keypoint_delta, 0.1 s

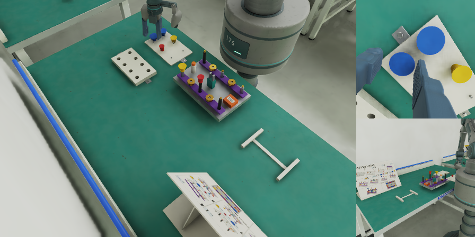R -126 792 993, -1 100 0, 96 1 -27, 52. Base. Camera 1652, -3 84 54, 100 3 0

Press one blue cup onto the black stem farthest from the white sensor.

R499508500 B500500500
